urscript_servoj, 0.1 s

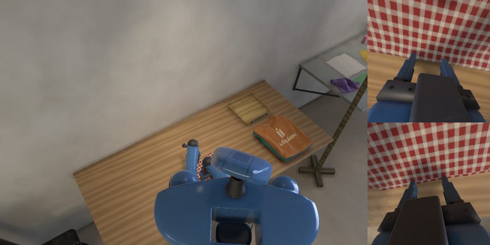R joints -39 28 63 0 -88 0, 491 117 841, 4 3 -100, 63 -78 0, 61. L joints 0 31 58 0 -89 -141, 615 216 840, 0 0 -100, -63 78 0, 60. Torso joints 737. Base. Camera -589 123 2741, 64 8 -77, 8 -100 -3
servoj([-0.6807, 0.4802, 1.1055, -0.0003, -1.5396, 0.0041]) # right
rq_move(91) # right
servoj([0.0004, 0.5399, 1.0052, -0.0013, -1.5453, -2.4664]) # left
rq_move(91) # left
set_torso([0.737])
set_base([0.000, 0.000, 0.0000])

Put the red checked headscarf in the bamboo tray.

servoj([-0.6812, 0.4829, 1.0488, -0.0048, -1.4804, 0.0047]) # right
servoj([-0.0016, 0.5600, 0.9166, -0.0013, -1.4759, -2.4644]) # left
